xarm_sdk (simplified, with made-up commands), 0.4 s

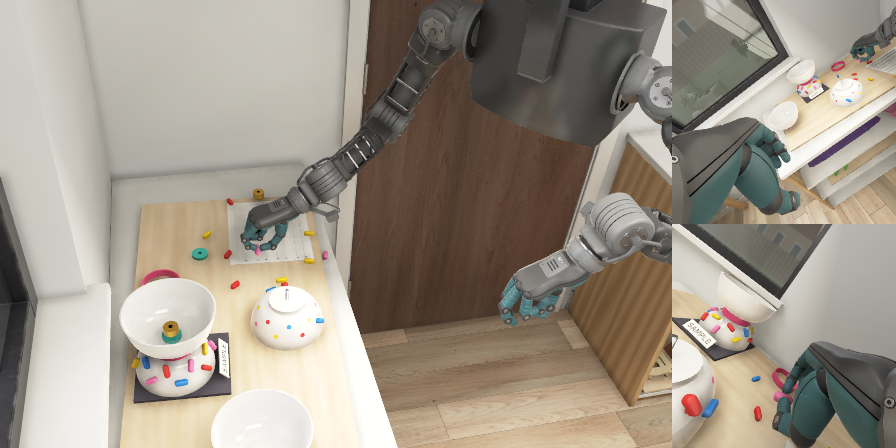R 537 -373 109, 32 -19 -93, 81 -45 37, 0, tips 18 35 106, 18 57 108, 6 44 69, -10 41 61. L 518 242 313, 0 0 -100, -77 64 0, 40, tips 15 -19 125, 23 -74 125, 6 -74 125, -10 -40 66. Base. Camera 1408 492 1183, -62 -46 -63, -62 78 4
right.set_servo_cartesian([536.8, -373.1, 109.1, 158.2, 0.7, 60.8])
right.set_gripper_position(4)
right.move_thumb(17.5, 34.8, 105.9)
right.move_index(18.5, 56.7, 107.8)
right.move_middle(6.3, 43.7, 69.1)
right.move_ring(-10.1, 40.8, 61.2)
left.set_servo_cartesian([518.0, 242.0, 313.0, 180.0, 0.0, -130.1])
left.set_gripper_position(355)
left.move_thumb(14.7, -19.2, 124.6)
left.move_index(23.3, -74.1, 125.4)
left.move_middle(6.1, -74.5, 124.8)
left.move_ring(-10.2, -40.3, 66.2)
base.move(0.0, 0.0, 0.0)

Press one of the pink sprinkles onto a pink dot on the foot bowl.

right.set_servo_cartesian([521.5, -255.1, 114.4, 148.3, 1.8, 64.2])
right.set_gripper_position(0)
right.move_thumb(17.8, 37.1, 104.9)
right.move_index(18.5, 53.7, 106.8)
right.move_middle(6.3, 43.7, 67.8)
right.move_ring(-10.2, 40.8, 61.1)
left.set_servo_cartesian([518.0, 241.7, 313.5, 180.0, 0.0, -130.1])
left.set_gripper_position(352)
left.move_thumb(14.7, -19.5, 123.9)
left.move_index(23.3, -74.3, 125.5)
left.move_middle(6.0, -74.7, 124.9)
left.move_ring(-10.3, -40.3, 65.7)
base.move(0.0, 0.1, 0.0)
